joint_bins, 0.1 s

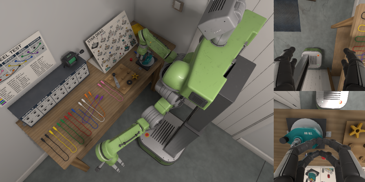R joints -5 -1 27 85 123 143 36, 482 -160 83, 0 0 -100, -5 100 0, 12, tips 19 -13 146, 18 14 146, -18 5 143, -18 -5 143. L joints 80 -25 79 62 113 156 -146, 151 567 190, 1 -1 -100, 100 0 1, 126, tips 18 74 147, 18 -74 147, -18 -74 147, -18 74 147. Torso joints 798. Base. Camera -26 639 1309, 26 -39 -88, -79 -62 4

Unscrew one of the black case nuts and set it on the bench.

126 124 135 125 130 126 88 0 128 128 128 128 128 128 128 128 128 128 128 128 128 128 128 128 128 128 128 255 128 128 128 128 128 128 128 128 128 128 128 128 128 128 128 128
